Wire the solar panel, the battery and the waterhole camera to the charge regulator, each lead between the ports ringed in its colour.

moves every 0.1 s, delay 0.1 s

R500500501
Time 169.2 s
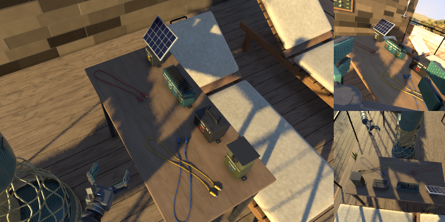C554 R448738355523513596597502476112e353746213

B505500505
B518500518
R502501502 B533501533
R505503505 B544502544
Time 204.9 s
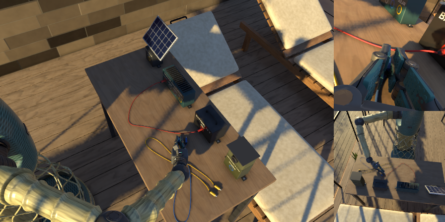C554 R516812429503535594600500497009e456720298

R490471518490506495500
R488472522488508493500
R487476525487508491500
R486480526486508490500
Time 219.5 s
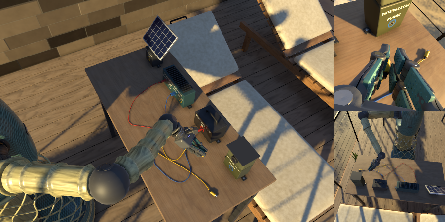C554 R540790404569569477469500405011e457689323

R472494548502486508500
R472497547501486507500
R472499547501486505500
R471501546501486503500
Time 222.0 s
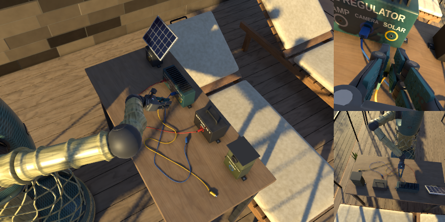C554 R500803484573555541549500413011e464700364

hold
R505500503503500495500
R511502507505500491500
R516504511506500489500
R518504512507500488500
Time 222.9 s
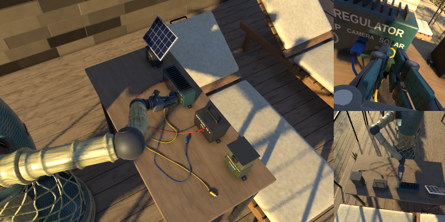C554 R510804490582536546549500413011e466711368

R507499504
R506500504
R506500504
R507500504
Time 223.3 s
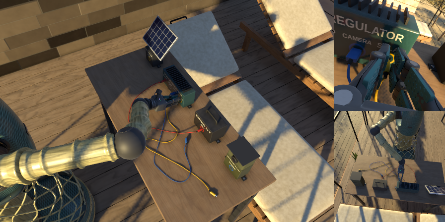C554 R513805492582535546549500413011e466713369

R509500505
R510500505
R511499506
R512499506
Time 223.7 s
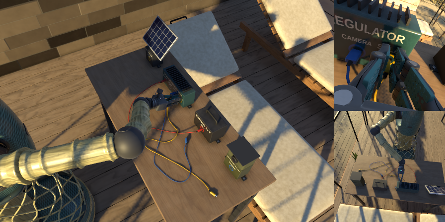C554 R513805493581536546549500413011e466713370

hold
R508499503
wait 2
R505499502
R503499500
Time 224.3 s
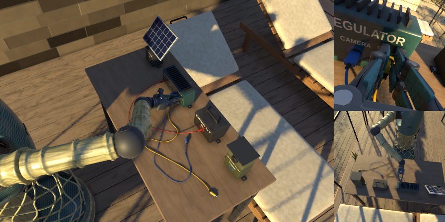C554 R515805493581537546549500413011e466713370

R501499499
R499499499
R499499499
hold
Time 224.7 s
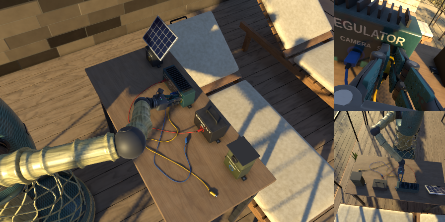C554 R515805493582535546549500413011e466713370

hold
R499499499500501500514
hold
hold
hold
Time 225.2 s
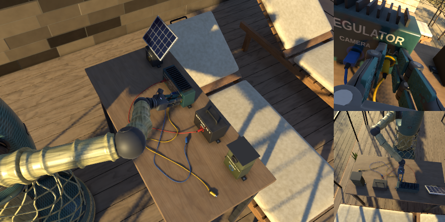C554 R514805493582535546548501413025e466713370

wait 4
R499499501
hold
hold
R499500500
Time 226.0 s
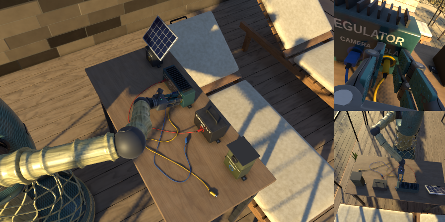C554 R514804493582535545548500412025e466713370

hold
R499499499499499500500
R495493495498498502500
R490486490498497504500e498479485
R489480484496495507500
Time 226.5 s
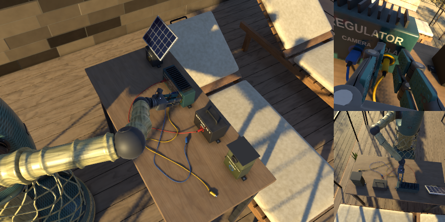C554 R513803492580537546550500413025e466711368

R492479478494493509527
R497480474493491510500
R502482471492489511500
R505484470491488512500
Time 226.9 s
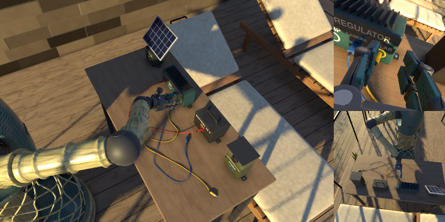C554 R510794482569551551560500420052e463698356

R507487471490488512500e480449485
R509488471490488510500e474443500
R509490471490487509500e468438518
R511491467491487509500e462436536
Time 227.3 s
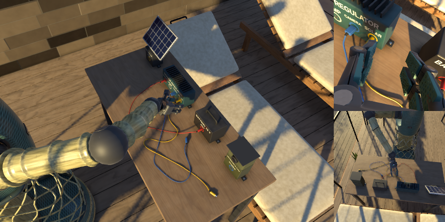C554 R513789469550568554573500432052e456678348

R513491464491486507500
R514493460492485505500
R514495457494484503500e481478518
R513501452497484501500e499497484
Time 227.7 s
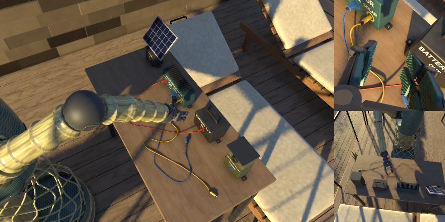C554 R518786453532577555587500450052e441656363

R513507449500484500500e510510462
R512510452504483499500e516520447
R510511457506484498500e518528441
R509515462509485498500e519536440
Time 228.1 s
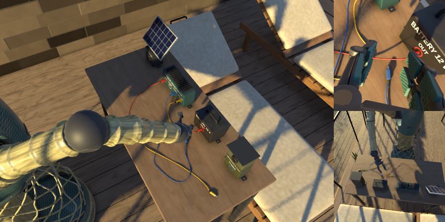C554 R523789432518576563596500473052e444659348

R508518469510486498500e519542446
R507520480511488499500e517545455
R504520490511491499500e515544465
R502518498510494499500
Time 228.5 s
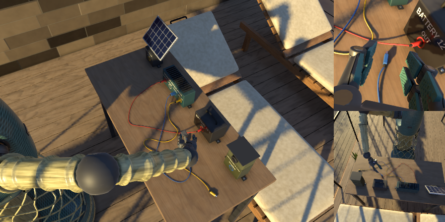C554 R526797420505565576600500493052e451675325

R501514502508496500500
R500508502505498500500
hold
hold
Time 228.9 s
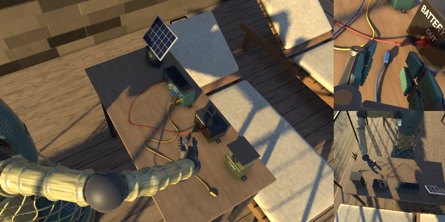C554 R527802420502557582600500498052e455689318

hold
R499503506504500500474
R500508512509500500500
R501513513512500500500
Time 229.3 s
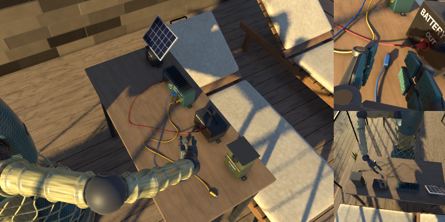C554 R526803422502554584600500498038e456691316

R501515514513500500500
R499516512512501500500
R499515508509501499500
R499512504506500499500
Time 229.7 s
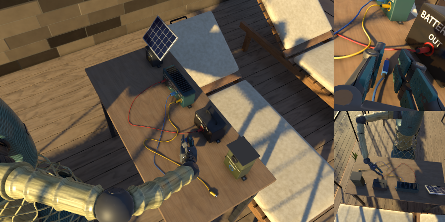C554 R527809428502538592600500498026e459708311

R499509502504500500500
R499505502
R499502501
hold
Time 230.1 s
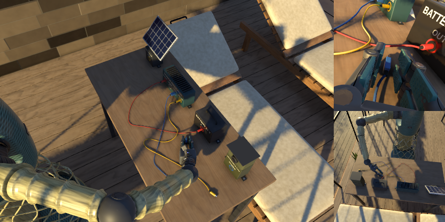C554 R527813428502534594600500498026e460715310

R499499501500500500474
hold
hold
hold
